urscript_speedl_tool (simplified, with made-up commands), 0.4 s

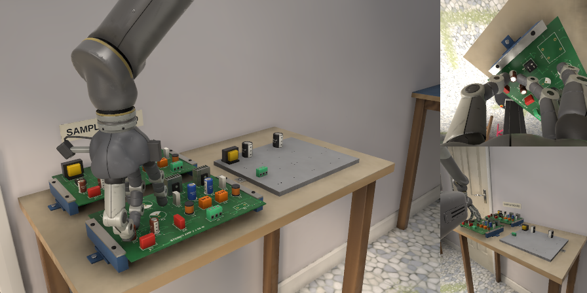R -162 349 584, 1 100 2, 12 -2 99, 11, tips 0 -19 175, 30 94 176, 0 15 178, -30 94 176. Base. Camera 404, -1 34 94, 100 2 0

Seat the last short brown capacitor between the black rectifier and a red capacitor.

speedl(in_tool([0.001, 0.000, 0.002, 0.00, 0.00, 0.00]), a=5)
rq_move(220)
set_thumb([0.000, -0.031, 0.007])
set_index([0.000, 0.000, 0.000])
set_middle([0.000, 0.041, 0.013])
set_ring([0.000, 0.000, 0.000])
set_base([0.000, 0.000, 0.000])
